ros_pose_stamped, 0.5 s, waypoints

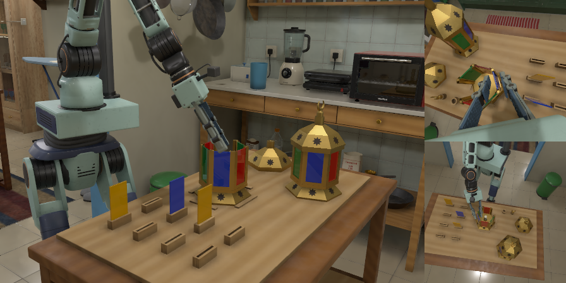R 514 175 184, 37 36 -86, 69 -72 0, 28. Camera 1311 -483 480, -75 60 -28, 62 79 2
pose: {position: {x: 0.5140, y: 0.1749, z: 0.1843}, orientation: {x: -0.895, y: -0.359, z: -0.245, w: 0.100}}
gripper: {position: 0.0280}

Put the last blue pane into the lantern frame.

pose: {position: {x: 0.5169, y: 0.1472, z: 0.1992}, orientation: {x: -0.944, y: -0.204, z: -0.254, w: 0.058}}
